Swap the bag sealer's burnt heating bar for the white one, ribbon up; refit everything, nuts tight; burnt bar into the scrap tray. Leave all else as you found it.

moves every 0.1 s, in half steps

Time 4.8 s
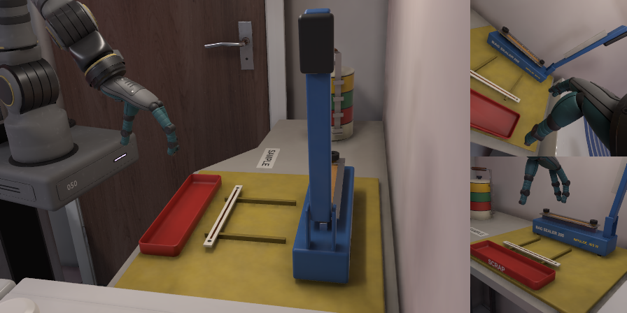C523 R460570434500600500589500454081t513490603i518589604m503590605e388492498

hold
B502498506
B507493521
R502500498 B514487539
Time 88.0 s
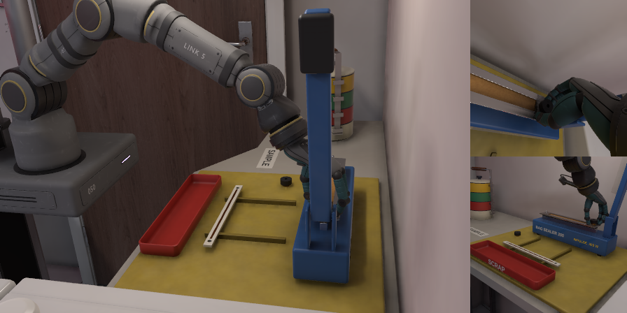C523 R529596421498600502573503431027t515521604i515561604m503559604e444521471

R504490497494636499500t498502501m501497501e566578575
R506492501494624501500i502501501
R502496500496578501500t500502500m500498500
R500500502498504498500t502522493i500485497m500494498
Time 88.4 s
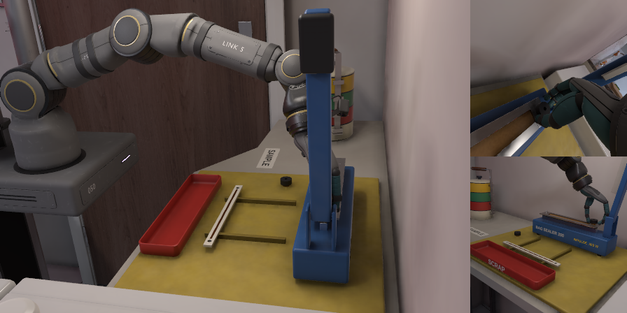C523 R529595420500600501515501401028t512519605i518564605m504557605e454535479

R498500502500438500500t506542478i499470490m500487494
R498502500500392500500t510552462i499463481m500482491
R498502498502370500500t508545468i499473486m501485492
R500502498502358500500t507542474i500474488m501486494
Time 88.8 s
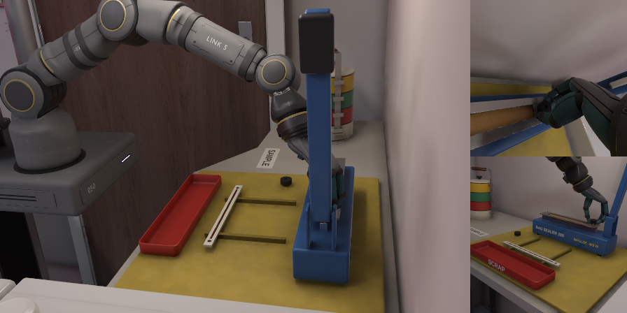C523 R529595421499600501554501416015t513526603i518556604m502552603e448523477

R502502500500356500500t505538478i499477490m502490496
R504500501500354498500t504533483i498479492m501491497
R504498501501358496500t502527488i500484494m502494498
R504496501503366495500t501520493i501488497m501496499
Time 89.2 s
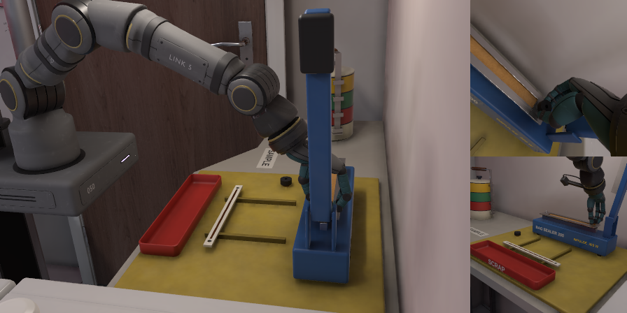C523 R529595420497600499599503483017t513526603i516557604m503553604e436524454

R502496500503388493500t500513497i501493499m501498500
R502498500501428496500t500509498i500496500m501499500
R500498500501464496500t501507498i499499500m501500500
Rt500504499i500499500
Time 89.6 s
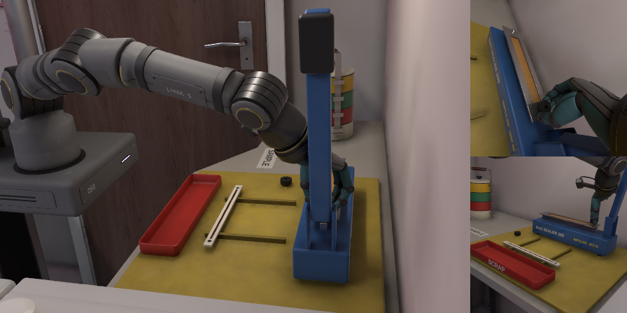C523 R529595420499600500595501532019t512524604i518557605m503554605e437538446

Rt500505499
Rt501510497i500494498m500497499
R502498502500502500500t501513496i499492498m500496499
R502498502500530500500t500505499i500497500m500498500
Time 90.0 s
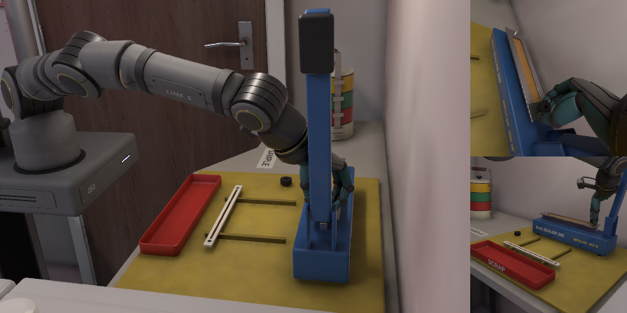C523 R529595420500600500594500533019t512524604i518557605m503555605e437538446

R503500504500568500500t500499500i500501500m500501500
R501500504500604500500t500499500i500503500m500502500
R498502502500626500500t501499500i500504500m500503500
R498502498498638500500t501499500i500504500m500503500
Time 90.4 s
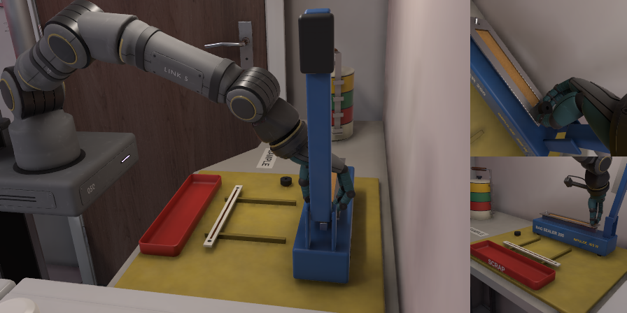C523 R529596421498600501599502484023t511522604i518559605m503556605e436525453

R497496496498642498500t501497500i500503500m500504500
R499492494498644498500
R501490494495644497500t502501501i500500501m500500501
R505488495494636499500t502504500i500497500m500496500
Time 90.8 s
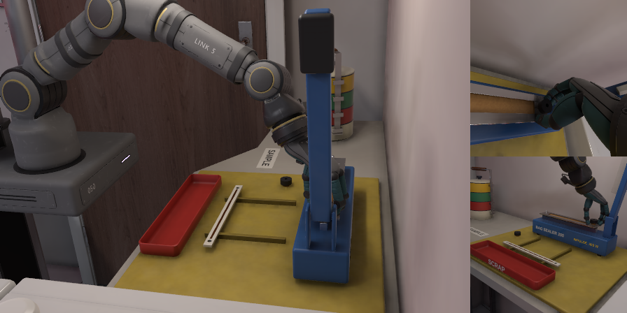C523 R529596420499600503555503417028t512520604i518561605m503560605e447523476

R504490499494624499500t501504500i500496500m500496500
R502494500496566499500t501501500i500495500m500497500
R500498502498490498500i500496500
R498498500498422500500t503515496i499494498m500497499
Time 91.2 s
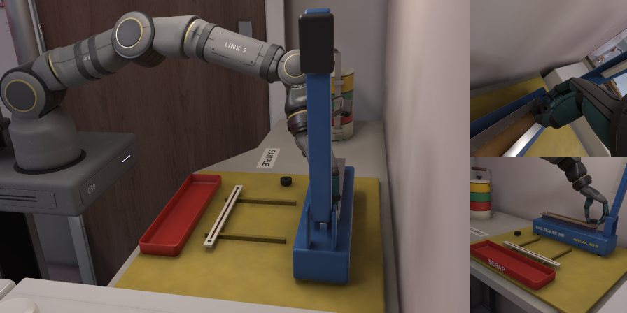C523 R529595420500600501513501401023t512520605i518556605m503555605e454534480

R496500501500384500500t504535485i499482493m500490496
R496502501500366500500t504538482i499480492m501489495
R498502500500358500500t502528488i499484494m501493497
R502500502500356500500t501525490
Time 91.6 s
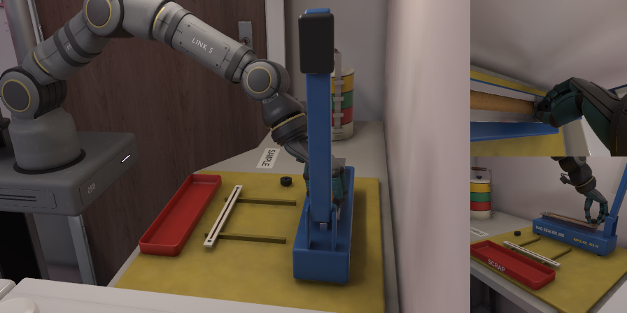C523 R529595421499600501575502434017t514525604i518556605m504554604e444520471

R502498502500356498500t501522492i499486496
R504496499501362496500t500518494i500487497m500493498
R504494499503370495500t501516495i500490497m500493498
R502496498503424495500t501508498i500495499m500497499
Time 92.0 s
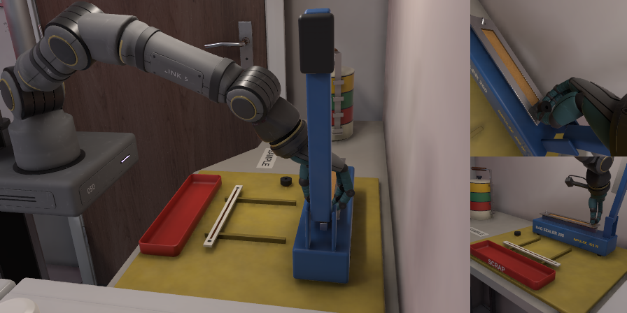C523 R529595421498600499600502508019t512524604i518555605m503554605e436530449

R500498500502502498500t501501500i499501500m500501500
R498500502500574500500t500501499i499503500m500502500
R498502502500616500500t500500499i499503500m500503500
R498502498500634498500t501500499i500503500m500503500
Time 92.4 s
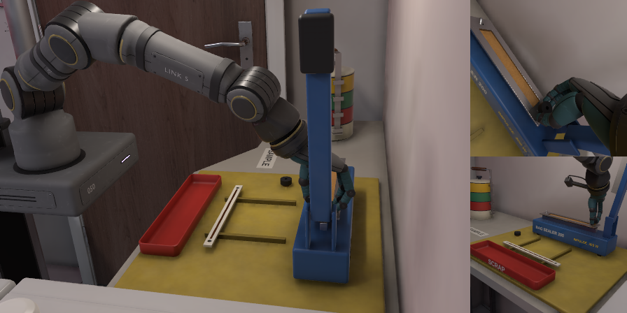C523 R529595421498600500600502497022t512522604i517557605m503556605e436525453

R497498496500642498500t501498500i500504500m501504500
R499492494497644496500t501497500i500504500m501504500
R501490494496644499500i501502501m500502501
R503488495494638499500t500503501i501502501m500497501
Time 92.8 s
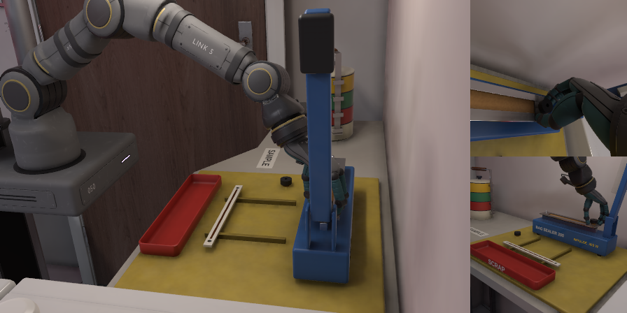C523 R529596420499600502559503419029t513520604i517562605m504561605e447523475

R506490499494628499500
R502494500t499501500i500499500m500498500
R500498502498508498500t502522492i499484496m500494497
R498500502500438500500t506541479i499471489m500487494e469436497
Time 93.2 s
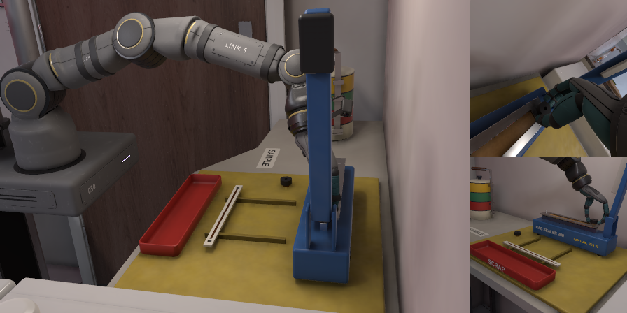C523 R529595420500600500509500400027t511520605i518562606m504557605e454535480

R498500500500392500500t509548469i499467484m500484492
R498500498500368500500t508542475i498475488m500488495
R500500500500360500500t509539478i495476489m501489496
R500500500500356500500t509533483i497479491m501491497
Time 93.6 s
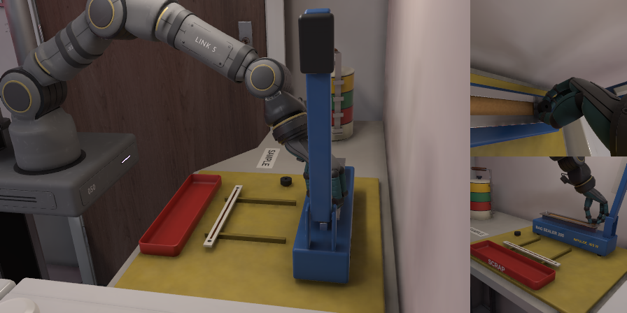C523 R529595421499600501570502429015t510526603i518556604m503553603e444521472

R502500502500356498500t507527488i499482494m501493498
R504498501501358496500t505519493i499486496m501495499
R504496501501366496500t504513496i498491498m501498500
R502496500503402495500t502508498i499495499m501498500
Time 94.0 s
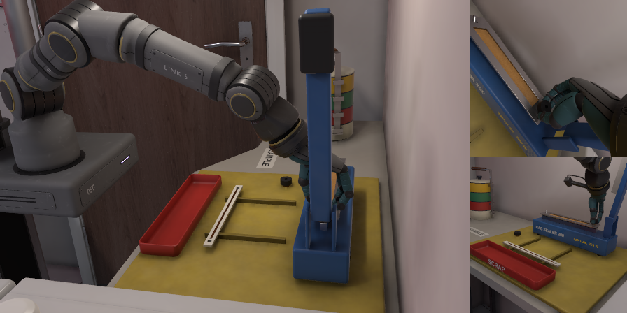C523 R529595420498600499600502493017t511525604i518556605m503553604e435529450

R502498500501476496500t500503500i501499500m500499500
R500500502502552498500t499501500i501501500m500501500
R501500504500606500500t499501499i501502500m500502499
R498502502500630500500t500500499i500503500m500503500
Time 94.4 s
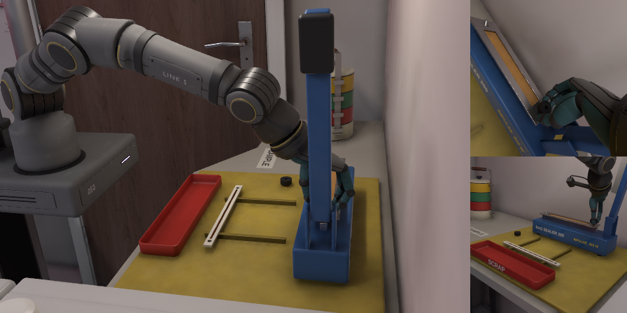C523 R529595421499600500600501493021t510522604i519557605m503555604e435527451

R498500500498640498500t501499499i500503500m500502500
R499494496498642498500t502494500i500505500m500505500
R501490494495644497500t503493500i499506500m500505500
R503488495495640497500t502502501i498497501m500502501
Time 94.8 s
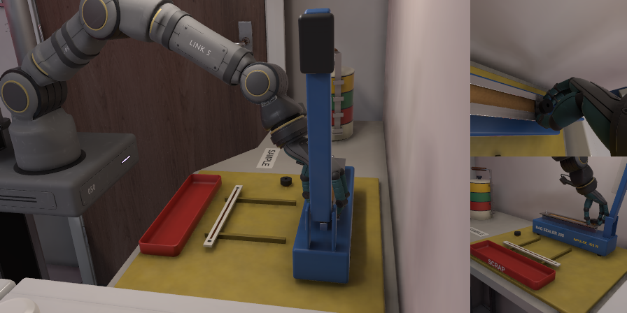C523 R529596421499600502563503423030t511519604i519562605m503560604e446522474

R504488497494630499500t501504501i499496501m500501501
R502492500494600501500t501504500i499496500m500501500
R500498498496530501500t500502500i500497499m500499500
R500500502500458500500t503526491i499483494m500490497
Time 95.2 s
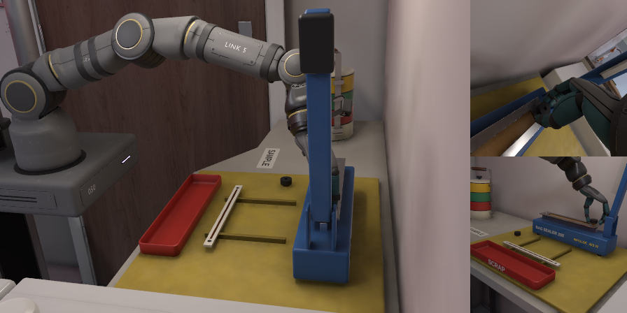C523 R529594420500600500509500400027t512520604i518558605m503561605e454535480

R498500500502404500500t507544476i499471487m501482494
R496502499502376500500t509551462i499466480m501480491
R498502498500362500500t507545470i499469483m501487494
R500502500500356498500t506541476i499472487m500489496
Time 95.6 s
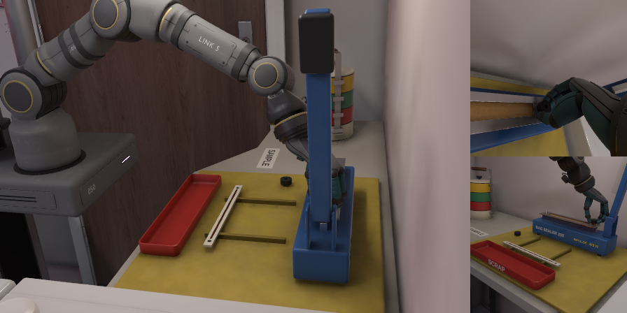C523 R529595421499600501566502425016t512525603i518555604m504553603e446522474

R502500502500356498500t505535482i498475490m500491497
R502498502502356498500t505529486i498479492m500493498
R502496500501364496500t504522491i498484494m500495498
R502496500503378495500t504515495i498489496m500497499
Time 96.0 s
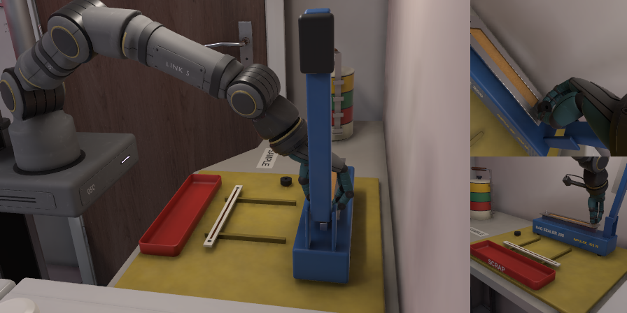C523 R529595421498600499600502497018t511525604i516555605m503554604e436527451

R500498498503416495500t503511497i501492498m501499500
Rt501508498i501494499m501500500
Rt501507498i501495499m500501500
Rt501509498i500493498
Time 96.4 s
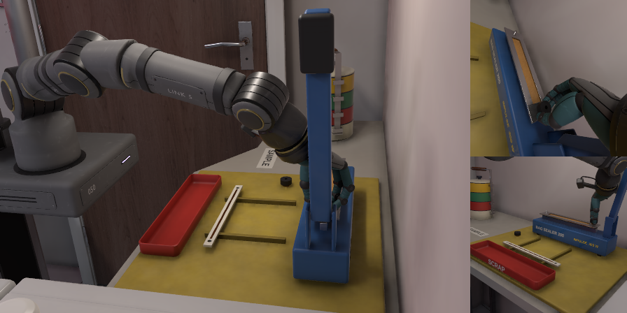C523 R529595420500600500594500533020t513523604i518556605m504555605e438538447

R500498500500498498500t501515496i500488497m500497499
Rt502523492i499483494m501493498
Rt503528488i499480492m501492497
R500498500500500500500t503527489
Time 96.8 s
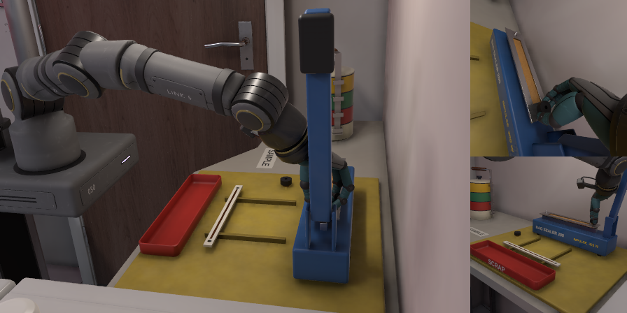C523 R529595420500600500594500534018t513524604i518555605m504554604e438538447

R500498500500522500500t501514496i499490497m500496499
R500498502500558502500t500499500i500501500m500501500
R500500502500596502500t500499500
R498502502498622502500t501499500i500502500m500502500
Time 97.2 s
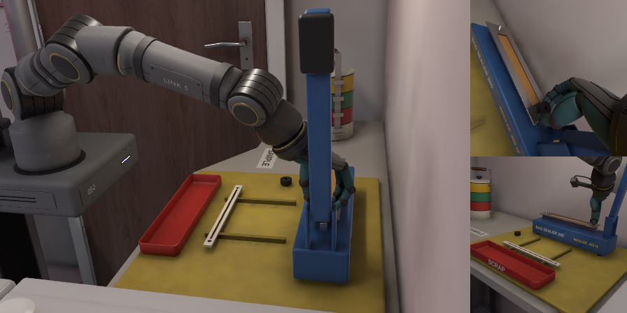C523 R529595421499600500600501508022t511521604i518556605m504555604e435530449

R498502500498636500500t501499500i500503500m500503500
R497498496498642498500t501498500i500503500m500503500
R499492494497644496500t500497500i500504500m500503500
R501488494495644497500
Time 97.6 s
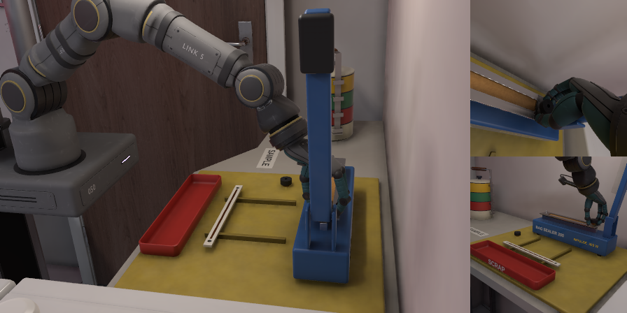C523 R529596421498600502575503434027t512520604i518560605m504559605e443521470

R504488497494636499500t500505500i500501500m500497500
R504490499494626499500t500505500i500501500
R502496502494602501500m500496500
R500498502498564500500t501502499i500499500m500501500
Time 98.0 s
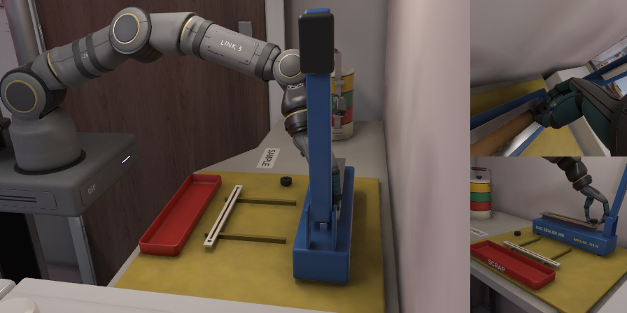C523 R529594420500600500510500400026t511520605i518561605m504556605e454535480

Rt503511497i499494499m500499499
R498496500t504518495i499489498m500497499
R500494498500488500500t503520494i499488497m500495499
R499494496500456500500t503519494m500495499
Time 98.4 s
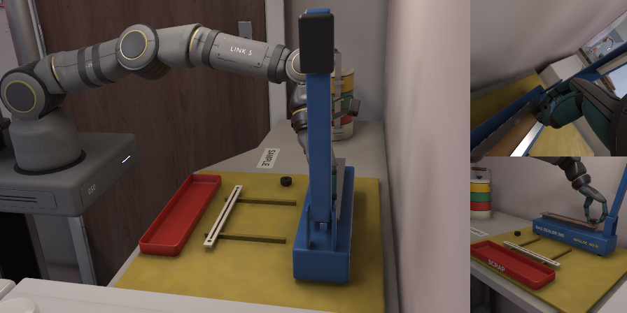C523 R529594421500600500498500400019t512524604i517556604m504555604e455540478

R499494496500420500500t502519494i500491498m500495499e463402512
R498496498500388500500
R498498498500370500500t502520493
R498500500500360500500
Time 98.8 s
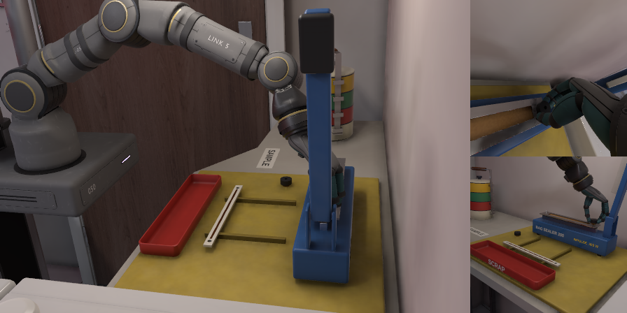C523 R529594421499600501550501413019t513524604i518556605m504554604e448524477

R500500500500356500500
R502498502500354498500
R504494501499356496500t501517495i499489497
R504492501501364496500
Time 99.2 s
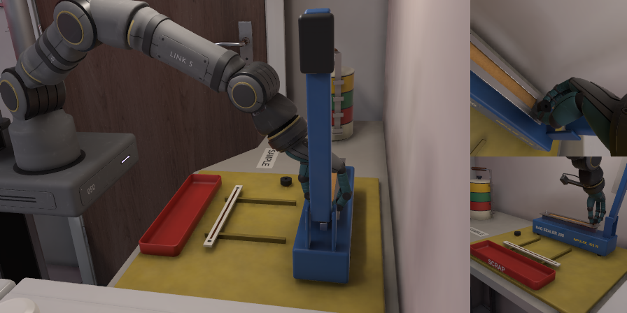C523 R529594421497600500598503478018t512525603i518557605m503555605e437523456

R504492499503380493500
R502494500503420495500
hold
hold
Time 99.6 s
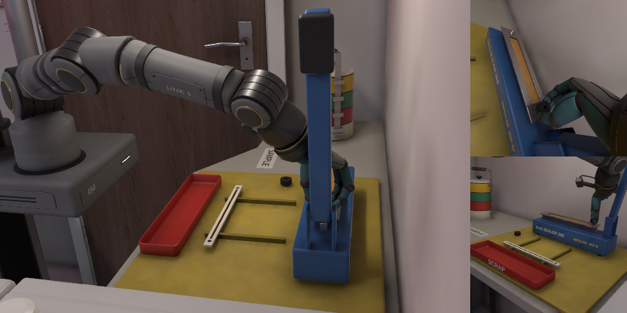C523 R529594420499600500595501531018t512524604i517557605m503554605e437537447

hold
R500496502500498498500
hold
hold
Rt501517494i500490497
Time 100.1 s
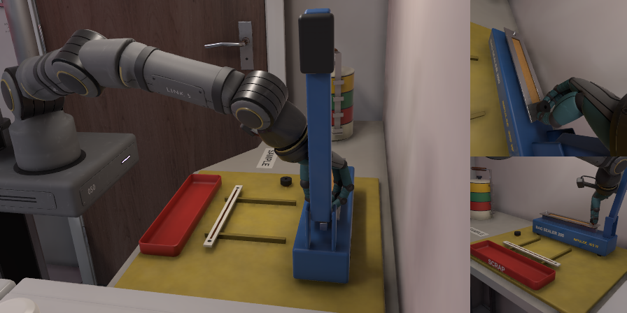C523 R529594420500600500595500532018t512525604i517557605m503554605e437538447

R500498502t500508498i500495499m500498499
R500502502500506500500t500499500i500501500m500501500
R502502502500536500500
R500502502500574500500t500499500i500502500m500502500
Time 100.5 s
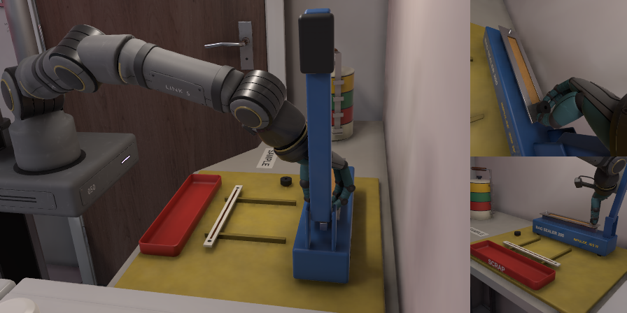C523 R529594420500600500598500522022t512522604i517558605m503555605e437536447

R498502502500610502500t500499500i500502500m500503500
R498504502500630500500t501498500i500504500m500504500
R498500498498640500500t501497500i500502500
R499494494498642498500i499500500m500502500
